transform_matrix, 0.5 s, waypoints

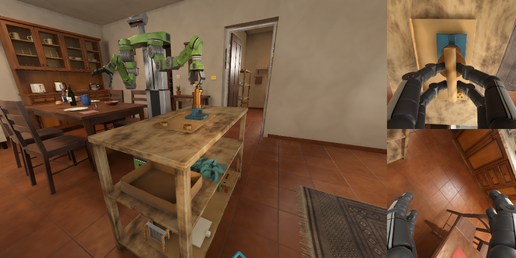R 452 -103 1107, 70 0 -71, 59 -55 58, 126, tips 18 -74 147, 18 74 147, -18 74 147, -18 -74 147. L 302 738 1058, 0 0 -100, -6 100 0, 10, tips 19 12 144, 18 -14 145, -18 -12 144, -18 14 145. Base. Camera 1260 1237 1083, -83 -46 -30, -48 88 -2
right matrix: 0.391 0.593 0.704 0.452 0.833 -0.553 0.004 -0.103 0.391 0.585 -0.710 1.107; gripper: 0.126; thumb: 0.018 -0.074 0.147; index: 0.018 0.074 0.147; middle: -0.018 0.074 0.147; ring: -0.018 -0.074 0.147
left matrix: -0.998 -0.061 0.000 0.302 -0.061 0.998 0.000 0.738 0.000 0.000 -1.000 1.058; gripper: 0.010; thumb: 0.019 0.012 0.144; index: 0.018 -0.014 0.145; middle: -0.018 -0.012 0.144; ring: -0.018 0.014 0.145
base: 0.000 0.000 0.000

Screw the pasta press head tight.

right matrix: 0.391 0.594 0.703 0.452 0.833 -0.554 0.005 -0.104 0.392 0.584 -0.711 1.107
left matrix: -0.998 0.066 -0.002 0.302 0.066 0.998 -0.004 0.737 0.002 -0.004 -1.000 1.061; gripper: 0.000; thumb: 0.019 -0.015 0.128; index: 0.018 0.029 0.114; middle: -0.018 0.026 0.119; ring: -0.018 -0.026 0.116
